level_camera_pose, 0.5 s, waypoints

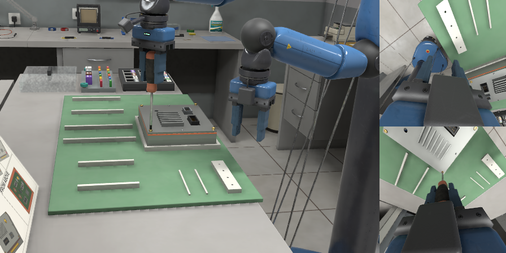R -79 280 1130, 0 100 0, 85 0 -52, 30. L 155 374 1022, 0 100 0, -88 0 48, 50. Base. Camera 1342, 2 34 94, 100 -5 0
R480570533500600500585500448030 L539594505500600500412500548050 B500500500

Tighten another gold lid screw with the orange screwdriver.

R480569533500600500600500501000 L538594505
